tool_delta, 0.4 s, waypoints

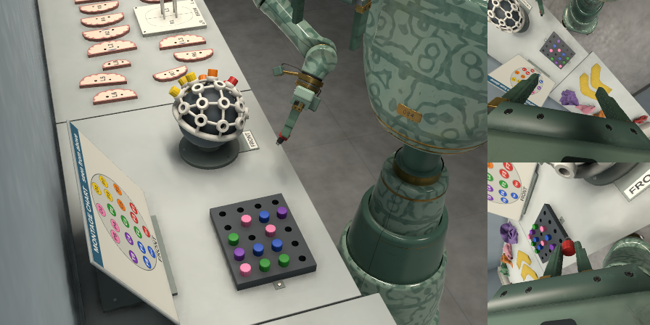R 129 1017 1191, -39 76 -51, 9 58 81, 24. L 150 547 910, 0 100 0, 74 0 -67, 110. Base. Camera 1959, 1 69 73, 100 -2 0

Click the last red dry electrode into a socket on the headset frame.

R539583448519530464489 L500500500 B500500500
